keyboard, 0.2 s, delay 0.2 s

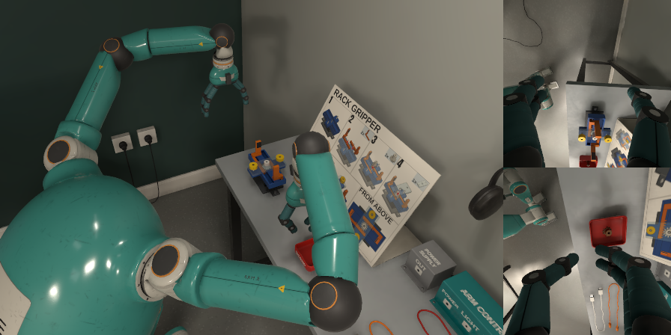R 116 793 661, 0 100 0, 94 0 33, 24, tips 0 -21 145, 12 20 146, -12 20 147. L -86 795 1156, 0 100 0, 91 0 42, 123, tips 0 71 146, 12 -70 146, -12 -70 146. Base. Camera 946, 0 68 74, 100 0 0

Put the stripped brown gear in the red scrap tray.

R> x1 L> x1
